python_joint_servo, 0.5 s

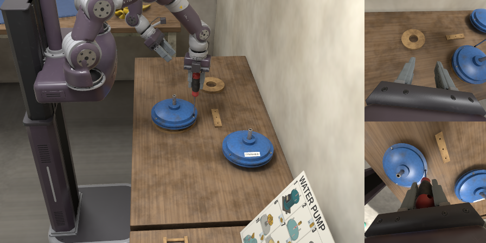R joints -21 24 42 75 0 40 125, 451 -37 200, -2 0 -100, 97 -26 -1, 33. L joints 36 13 62 113 130 51 -9, 369 250 170, 68 -24 -69, -34 -94 0, 48. Torso joints 812. Base. Camera 261 -1403 1080, 8 79 -61, 100 -9 2
right.servo_j([-0.366, 0.425, 0.728, 1.313, 0.009, 0.689, 2.189])
right.gripper.move(0.033)
left.servo_j([0.630, 0.224, 1.084, 1.976, 2.268, 0.890, -0.159])
left.gripper.move(0.048)
torso.move(0.812)
base.move(0.000, 0.000, 0.000)

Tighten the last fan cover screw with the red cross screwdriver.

right.servo_j([-0.361, 0.433, 0.722, 1.314, 0.000, 0.680, 2.838])
right.gripper.move(0.024)
left.servo_j([0.629, 0.224, 1.083, 1.976, 2.268, 0.890, -0.158])
